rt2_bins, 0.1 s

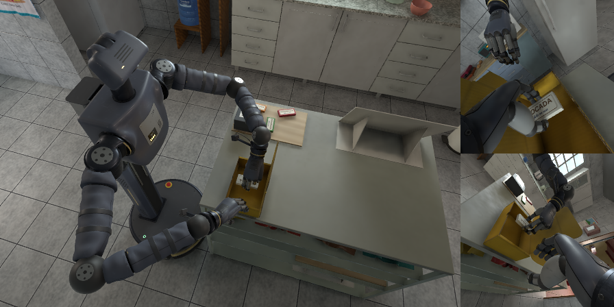R 504 -188 1033, 40 14 -90, 20 95 24, 39, tips 15 20 124, 21 74 125, 4 74 125, -13 75 121, -27 77 109. L 513 -10 981, 0 0 -100, 0 100 0, 40, tips 16 -17 125, 24 -72 126, 6 -72 125, -10 -43 56, -22 -42 50. Base. Camera 586 -565 2002, -15 54 -83, 96 28 1

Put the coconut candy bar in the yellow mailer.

0 128 128 128 128 128 128 150 128 128 128 128 128 128 128 128 128 128 128 128 128 128 128 128 127 123 128 128 128 187 128 128 128 128 128 128 128 128 128 128 128 128 128 128 128 128 128 128
